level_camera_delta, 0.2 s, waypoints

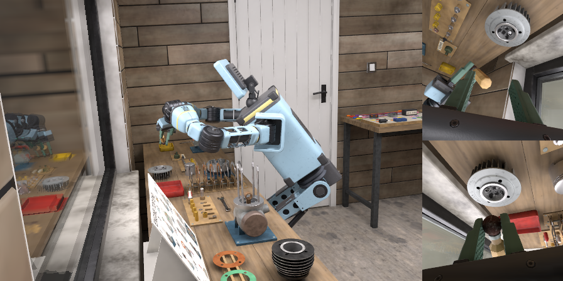R -298 494 2138, -18 83 -52, 98 18 -5, 24. L -260 414 1988, -30 75 59, -83 10 -55, 50. Base. Camera 672, -1 23 97, 100 6 0

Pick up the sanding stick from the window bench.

R481511466481484521476 L478499512510514519500 B500500500
